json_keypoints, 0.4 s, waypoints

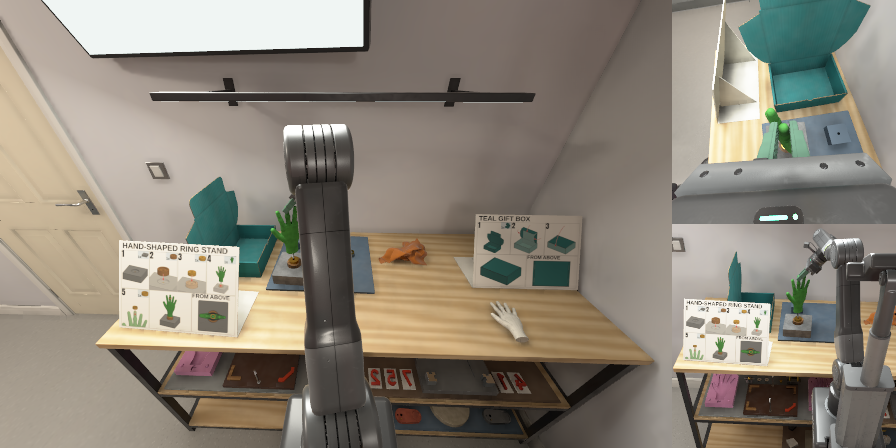R 638 197 330, 7 64 -77, 100 -10 1, 15. Base. Camera -78 3 722, 84 2 -54, 2 -100 0
{"arm": {"points": [629.9, 120.3, 421.7, 620.3, 198.4, 329.5, 655.5, 195.0, 329.7]}, "base": [0.0, 0.0, 0.000]}

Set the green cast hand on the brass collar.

{"arm": {"points": [629.7, 119.5, 413.9, 627.8, 197.2, 321.9, 647.7, 195.3, 322.0]}}
